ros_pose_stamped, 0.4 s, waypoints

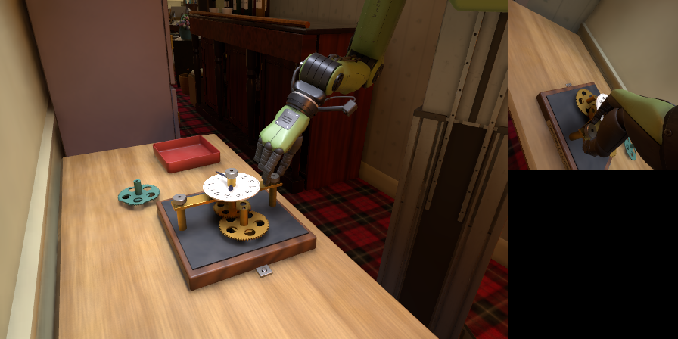R 352 -257 106, 1 -24 -97, 100 6 0, 20, tips 15 22 125, 15 71 126, 6 43 74, -10 41 66. Base. Camera 848 127 430, -67 -59 -44, -67 75 1
pose: {position: {x: 0.3517, y: -0.2565, z: 0.1064}, orientation: {x: 0.680, y: 0.723, z: -0.082, w: 0.087}}
gripper: {position: 0.0201}
thumb: {thumb_x: 0.0146, thumb_y: 0.0223, thumb_z: 0.1246}
index: {index_x: 0.0148, index_y: 0.0714, index_z: 0.1258}
middle: {middle_x: 0.0065, middle_y: 0.0434, middle_z: 0.0741}
ring: {ring_x: -0.0099, ring_y: 0.0405, ring_z: 0.0658}
base: {forward: 0.0000, left: 0.0000, turn_left: 0.000}

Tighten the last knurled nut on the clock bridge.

pose: {position: {x: 0.3518, y: -0.2563, z: 0.1064}, orientation: {x: 0.681, y: 0.723, z: -0.082, w: 0.086}}
gripper: {position: 0.0072}
thumb: {thumb_x: 0.0148, thumb_y: 0.0316, thumb_z: 0.1246}
index: {index_x: 0.0150, index_y: 0.0631, index_z: 0.1259}
middle: {middle_x: 0.0064, middle_y: 0.0437, middle_z: 0.0739}
ring: {ring_x: -0.0099, ring_y: 0.0405, ring_z: 0.0659}
base: {forward: -0.0001, left: 0.0000, turn_left: 0.000}
